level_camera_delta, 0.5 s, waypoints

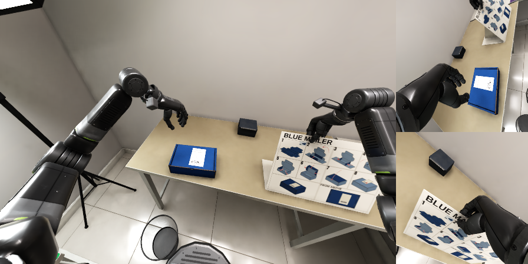R 485 403 399, -7 97 -25, 24 26 94, 0, tips 15 43 122, 20 55 125, 4 56 124, -12 57 122, -28 59 109. L -86 341 422, 1 100 1, -86 2 -50, 26, tips 15 -27 124, 21 -68 125, 4 -67 125, -12 -68 122, -28 -70 110. Base. Head 6 41. Camera 1456, 0 67 74, 100 0 0

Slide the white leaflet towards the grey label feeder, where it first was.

R448499514500495500500t503517492i500487495m500496498r501496498l501498499 L500500500500500500501t500500500i500500500m500500500l500500500 B500500500
